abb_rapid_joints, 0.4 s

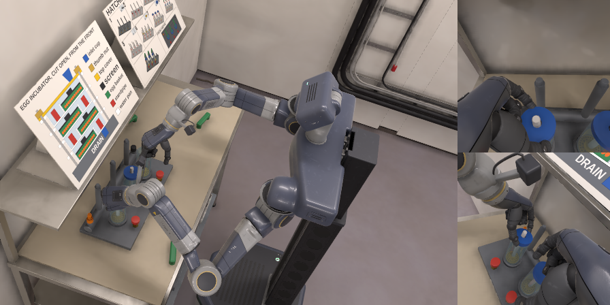R joints 0 89 -60 74 70 -79 37, 502 154 1113, -14 21 -97, 79 61 2, 41, tips 15 9 125, 15 85 125, 6 43 74, -10 40 66, -21 39 60. L joints 56 66 -56 93 57 -80 54, 584 266 1028, 13 -48 -87, -92 -38 7, 32, tips 15 -13 124, 15 -76 125, 7 -45 63, -10 -42 57, -21 -38 54. Torso joints 556. Base. Camera 185 1097 2344, 6 -66 -75, -94 -28 17
T_ROB_R: MoveAbsJ [0.1,89.5,-60.4,74.0,70.0,-78.7,37.0], vmax, fine, tool0;
T_ROB_R: g_MoveTo 40.5;
T_ROB_R: Set_thumb [14.7,8.6,124.6];
T_ROB_R: Set_index [15.1,84.7,125.5];
T_ROB_R: Set_middle [6.3,43.5,74.0];
T_ROB_R: Set_ring [-10.0,40.0,66.2];
T_ROB_R: Set_little [-21.1,39.3,59.7];
T_ROB_L: MoveAbsJ [55.6,65.5,-55.5,92.8,57.0,-79.7,53.5], vmax, fine, tool0;
T_ROB_L: g_MoveTo 32.3;
T_ROB_L: Set_thumb [14.8,-13.4,124.4];
T_ROB_L: Set_index [15.1,-76.5,125.3];
T_ROB_L: Set_middle [6.6,-45.0,62.7];
T_ROB_L: Set_ring [-9.9,-41.9,56.5];
T_ROB_L: Set_little [-20.8,-38.2,53.6];
Set_torso [555.8];
Set_base [0.0,0.0,0.0];

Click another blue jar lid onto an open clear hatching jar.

T_ROB_R: MoveAbsJ [0.1,89.4,-60.4,74.0,70.0,-78.7,37.0], vmax, fine, tool0;
T_ROB_R: g_MoveTo 40.2;
T_ROB_R: Set_thumb [15.1,8.6,124.6];
T_ROB_R: Set_index [15.1,84.5,125.5];
T_ROB_R: Set_middle [6.3,43.6,73.8];
T_ROB_R: Set_ring [-10.0,39.7,66.0];
T_ROB_R: Set_little [-21.6,39.2,59.1];
T_ROB_L: MoveAbsJ [57.6,63.5,-57.7,96.1,53.9,-76.1,53.7], vmax, fine, tool0;
T_ROB_L: g_MoveTo 17.3;
T_ROB_L: Set_thumb [16.1,-37.5,120.3];
T_ROB_L: Set_index [17.7,-53.1,120.2];
T_ROB_L: Set_ring [-10.4,-41.3,56.6];
T_ROB_L: Set_little [-20.5,-38.8,53.7];
